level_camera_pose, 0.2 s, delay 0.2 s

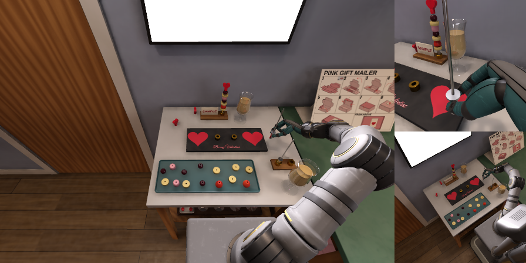R 331 591 491, -70 71 -7, -10 1 100, 1, tips 13 29 105, 13 50 105, 6 37 56. Base. Head -1 50. Camera 696, 0 76 65, 100 0 0
R583648373430571493490501600001t500500500i500500500m500500500 B500500500 E500500

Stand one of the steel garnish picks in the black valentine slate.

R560647386430571492489501599000t501505498i500495499
